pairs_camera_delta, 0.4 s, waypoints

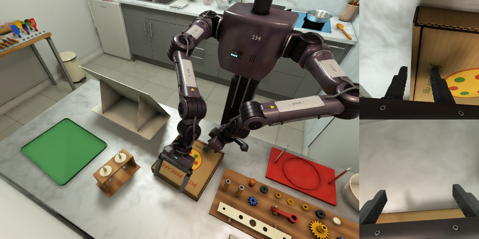R -39 224 686, -34 91 24, -83 -41 37, 103. L 128 114 833, -37 40 84, -55 63 -55, 36. Base. Camera 750, 0 -68 -73

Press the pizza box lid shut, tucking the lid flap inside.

R: position x=-9 y=-44 z=+15 rotation rx=+1.3 ry=+0.8 rz=-0.8 grip=-22 | L: position x=+22 y=-22 z=-29 rotation rx=-7.9 ry=+4.9 rz=+0.7 grip=+12 | base forward=+0 left=+0 turn_left=+0.0
